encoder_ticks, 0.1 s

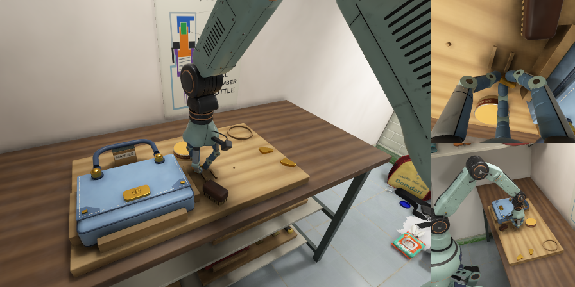R joints -9 29 103 -2 38 -68, 466 77 52, 0 0 -100, 19 98 0, 11, tips 0 -13 147, 11 7 146, -13 7 147. Torso joints 201. Base. Camera 12 278 462, 73 -40 -56, -45 -89 4
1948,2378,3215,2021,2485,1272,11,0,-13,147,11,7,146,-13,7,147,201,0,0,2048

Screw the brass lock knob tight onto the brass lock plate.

1942,2362,3216,2020,2499,1249,0,0,-8,145,5,3,144,-6,3,144,201,0,0,2048
